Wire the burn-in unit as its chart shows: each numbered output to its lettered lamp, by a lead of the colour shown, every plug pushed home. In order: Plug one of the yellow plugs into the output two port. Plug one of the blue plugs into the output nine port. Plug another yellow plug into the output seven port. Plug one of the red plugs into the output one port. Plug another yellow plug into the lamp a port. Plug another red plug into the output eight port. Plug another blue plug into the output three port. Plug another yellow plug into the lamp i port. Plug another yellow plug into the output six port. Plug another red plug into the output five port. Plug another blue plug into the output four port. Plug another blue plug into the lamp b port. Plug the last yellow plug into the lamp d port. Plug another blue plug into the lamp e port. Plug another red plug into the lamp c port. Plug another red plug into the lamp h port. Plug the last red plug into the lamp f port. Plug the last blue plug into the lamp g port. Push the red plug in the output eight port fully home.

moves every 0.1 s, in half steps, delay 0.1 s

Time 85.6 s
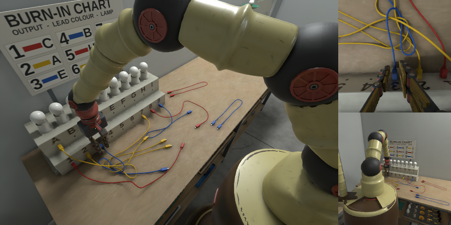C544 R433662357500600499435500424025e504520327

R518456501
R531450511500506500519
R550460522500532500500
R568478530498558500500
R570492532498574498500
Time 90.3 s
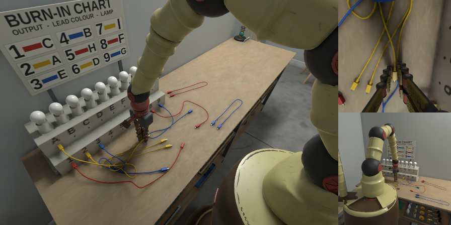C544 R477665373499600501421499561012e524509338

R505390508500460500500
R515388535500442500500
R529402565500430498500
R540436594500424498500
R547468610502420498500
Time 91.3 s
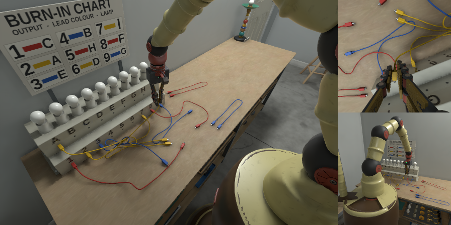C544 R493639413499600500415499448012e542498349

R501510602506450499500
R482512573504472498500
R474508544
R483504517504498500500
hold
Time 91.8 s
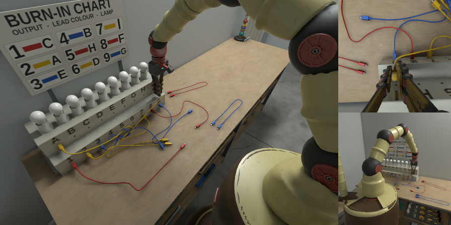C544 R491642434499600500434500425012e540510362

R502494498
hold
hold
hold
hold
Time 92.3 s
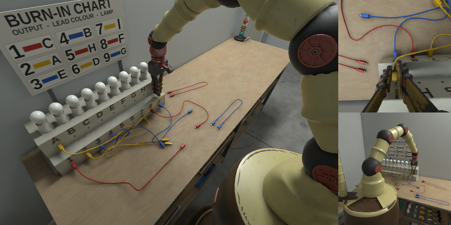C544 R491642434499600501434500425012e540510362

hold
R498496496500498500500
R496496496500496500500
R496496498
R496496500
R496496504
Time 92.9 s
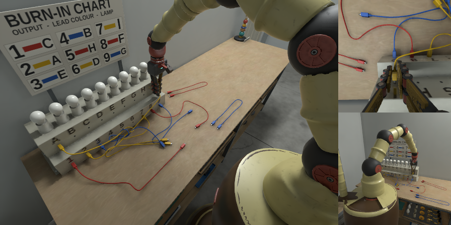C544 R490642434499600501435500424012e540510362

R494494505
R491494507502500502500
R489494509
R487492511
R485490513504500502500
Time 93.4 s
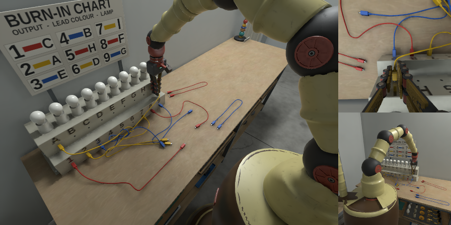C544 R489642435499600501435500424012e539512363

R483492515
R483492513
hold
hold
R500498498502500500500
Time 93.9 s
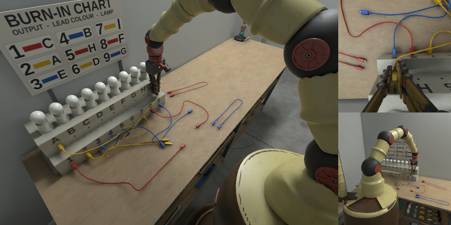C544 R488642436500600500435500424012e538514364

hold
hold
hold
hold
hold
R502498498498500498500
